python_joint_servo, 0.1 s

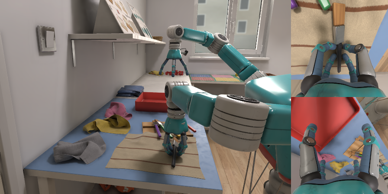R joints 142 68 -108 82 127 -98 -53, 505 -284 229, 0 0 -100, 0 100 0, 126, tips 0 -73 123, 72 0 123, 0 72 123, -72 0 123. L joints 100 57 -74 106 -81 89 -65, 474 170 14, -1 1 -100, -71 -70 0, 27, tips 0 20 123, 20 0 123, 0 -20 123, -20 0 123. Torso joints 198. Base. Camera 464 826 371, 17 -95 -24, -98 -18 0
right.servo_j([2.470, 1.183, -1.883, 1.424, 2.220, -1.710, -0.924])
right.gripper.move(0.126)
right.move_thumb(0.000, -0.073, 0.123)
right.move_index(0.072, 0.000, 0.123)
right.move_middle(0.000, 0.072, 0.123)
right.move_ring(-0.072, 0.000, 0.123)
left.servo_j([1.742, 0.995, -1.299, 1.856, -1.408, 1.555, -1.128])
left.gripper.move(0.027)
left.move_thumb(0.000, 0.020, 0.123)
left.move_index(0.020, 0.000, 0.123)
left.move_middle(0.000, -0.020, 0.123)
left.move_ring(-0.020, 0.000, 0.123)
torso.move(0.198)
base.move(0.000, 0.000, 0.000)

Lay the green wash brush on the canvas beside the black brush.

left.servo_j([1.783, 0.965, -1.277, 1.816, -1.376, 1.585, -1.114])
left.move_index(0.021, 0.000, 0.123)
left.move_ring(-0.019, 0.000, 0.123)
